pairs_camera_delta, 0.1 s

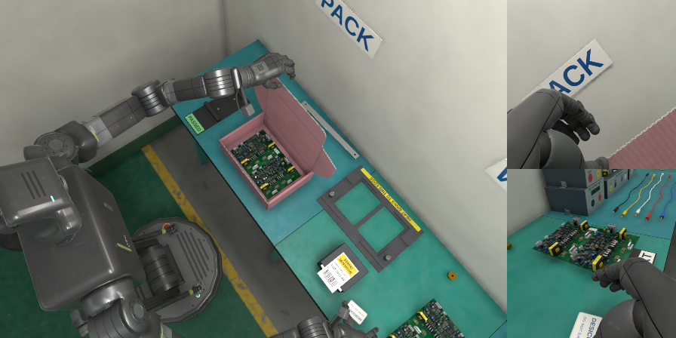R 330 462 1072, 44 -20 88, 74 64 -22, 96, tips 15 -12 123, 21 106 124, 4 106 125, -13 107 122, -28 104 102. L 91 -261 1015, 49 3 87, -73 56 39, 28, tips 15 -25 125, 21 -68 125, 4 -69 125, -13 -69 122, -27 -71 109. Base. Camera 1244, 1 -35 -94

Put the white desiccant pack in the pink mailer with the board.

R: position x=+0 y=+0 z=+0 grip=-11 thumb thumb_x=+0 thumb_y=+0 thumb_z=+0 index index_x=-4 index_y=+0 index_z=+0 middle middle_x=+0 middle_y=-47 middle_z=-15 ring ring_x=+0 ring_y=-38 ring_z=-4 little little_x=+2 little_y=-20 little_z=+7 | L: position x=+0 y=+0 z=+0 grip=+1 thumb thumb_x=+0 thumb_y=+0 thumb_z=+0 middle middle_x=+0 middle_y=+0 middle_z=+0 ring ring_x=+0 ring_y=-1 ring_z=+0 little little_x=+0 little_y=+0 little_z=+0 | base forward=+0 left=+0 turn_left=+0.0
